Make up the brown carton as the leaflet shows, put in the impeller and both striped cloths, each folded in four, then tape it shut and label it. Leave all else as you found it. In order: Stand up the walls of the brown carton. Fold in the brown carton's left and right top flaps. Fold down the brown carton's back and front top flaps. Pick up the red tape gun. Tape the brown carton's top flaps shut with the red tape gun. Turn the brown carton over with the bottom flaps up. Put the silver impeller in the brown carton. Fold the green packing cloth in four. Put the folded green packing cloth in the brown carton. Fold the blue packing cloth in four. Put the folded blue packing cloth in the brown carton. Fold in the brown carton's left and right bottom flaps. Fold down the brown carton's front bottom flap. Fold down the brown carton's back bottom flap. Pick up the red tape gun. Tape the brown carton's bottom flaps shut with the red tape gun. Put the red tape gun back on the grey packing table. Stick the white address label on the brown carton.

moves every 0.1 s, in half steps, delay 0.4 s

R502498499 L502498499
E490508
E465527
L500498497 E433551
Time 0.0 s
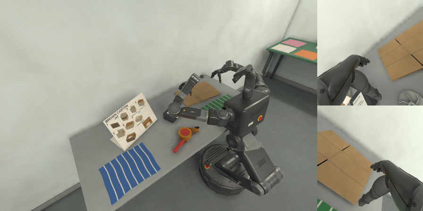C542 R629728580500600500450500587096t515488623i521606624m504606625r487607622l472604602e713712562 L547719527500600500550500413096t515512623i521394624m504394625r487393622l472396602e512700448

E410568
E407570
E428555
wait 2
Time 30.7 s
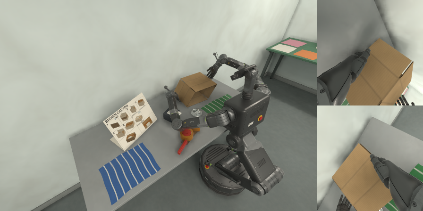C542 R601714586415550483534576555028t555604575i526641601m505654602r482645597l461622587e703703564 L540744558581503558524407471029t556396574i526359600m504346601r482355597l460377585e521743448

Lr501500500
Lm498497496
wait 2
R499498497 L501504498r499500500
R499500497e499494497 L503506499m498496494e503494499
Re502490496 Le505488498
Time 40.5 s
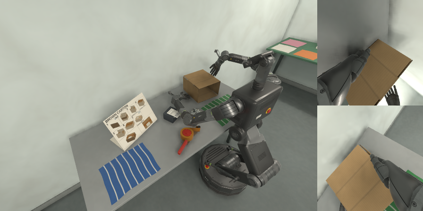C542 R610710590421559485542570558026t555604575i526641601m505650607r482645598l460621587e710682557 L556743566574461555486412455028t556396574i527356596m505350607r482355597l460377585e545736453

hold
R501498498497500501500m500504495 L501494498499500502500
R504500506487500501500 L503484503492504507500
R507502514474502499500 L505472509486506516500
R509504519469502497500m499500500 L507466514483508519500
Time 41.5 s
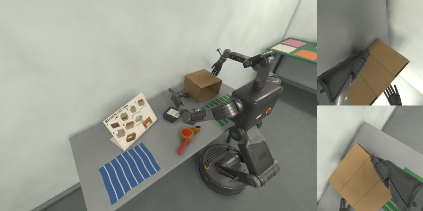C542 R615710594418553477539580545027t555604575i527641600m505651605r482645598l460621588e712683557 L557740568578471555492408462028t556396574i527356596m505350606r482355597l460377585e541732455

R504520511480502500500m500506493l500502497 L516476514478508521500
R501530503 L522482514476506520500
R501536498500500500500 L525484513475504522500e501448542
R503536497 L525486513475504522500
R502536496m500499500 L525486513477504522500
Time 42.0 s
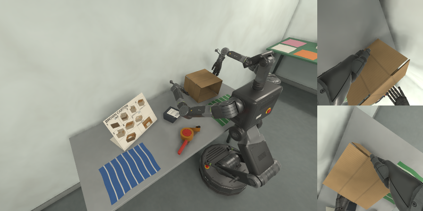C542 R617712599419546464540589522025t555604575i527641600m504647610r482645598l460621588e704684558 L560733571585493552505403478028t556396574i527356596m505350606r482355597l460377585e537720463

R501536498 L527488514475504522500
R499536497 L525490513475504522500
R499536497m500505493 L525492513475504522500
R499536497t499501500 L523492512476504520500
R500532496t501500500 L522494510478504519500
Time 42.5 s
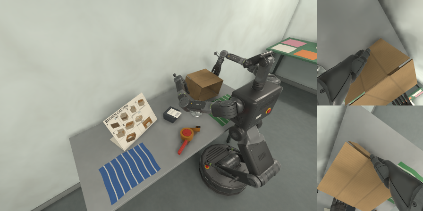C542 R618720600419545463541589519027t555604575i527641600m504650606r482645598l461621588e703687558 L565731575586518548522402498028t556396574i527356596m505350606r482355597l460377585e538708473

R499520497 L514494504485502513500
hold
L499498497
hold
hold
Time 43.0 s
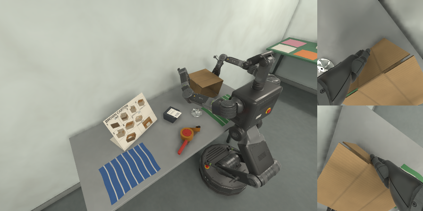C542 R617730600419545463541589519026t555604575i527641600m504650606r482645598l461621588e704691557 L571731578582542538538409517028t556396574i527356596m505350606r482355597l460377585e546697485

hold
hold
hold
R500496496
hold
hold
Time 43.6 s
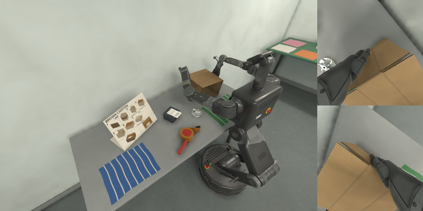C542 R617731600419545463541589519027t556604575i527641600m504650606r482645598l461621588e704692557 L572731579581545537541411519028t556396574i527356596m505350606r482355597l460377585e548696487

R501496498
R512496503
R525496509
R534498511
R534498511
R523498508
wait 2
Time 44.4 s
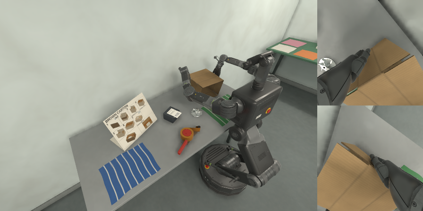C542 R620731601419545463541589519027t556604575i527641600m504650606r482645598l461621588e705692557 L572731579581545537541411519028t556396574i527356596m505350606r482355597l460377585e548696486

hold
hold
R489496491 L502498496
R480496487 L505498498
R471498482 L507498499
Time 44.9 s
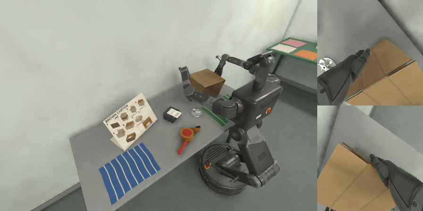C542 R624731603419545463541589519027t556604575i527641600m504650606r482645598l461621588e707692557 L572731579581545537541411519028t556396574i527356596m505350606r482355597l460377585e548696486

R470498484 L506496501
R472498485 L504496500
R473498486 L504496500
R472496485 L506498501
R472496485 L506498501
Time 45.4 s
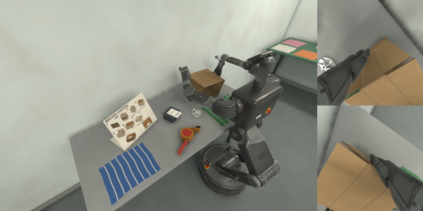C542 R621731601419545463541589519027t556604574i527641600m504650606r482645598l461621588e706692557 L572731579581545537541411519028t556396574i527356596m505350606r482355597l460377585e548696487

R479496488 L506498501
R484498491 L507498499
R489498491 L511498500
R489498491m500503495 L511498500
R490498493 L508498501
